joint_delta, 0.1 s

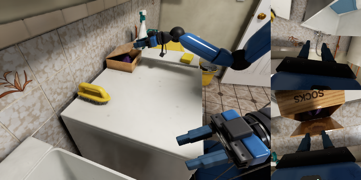R joints 11 16 95 5 -40 -5, 726 -327 996, 93 -12 -34, 13 99 0, 40. L joints 1 -16 138 -20 -58 20, 496 286 1022, 87 30 -39, -34 94 -3, 40. Torso joints 668. Base. Camera 575 444 1308, 16 -75 -65, -98 -21 0

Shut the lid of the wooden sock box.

R500467482505550492496 B500500500
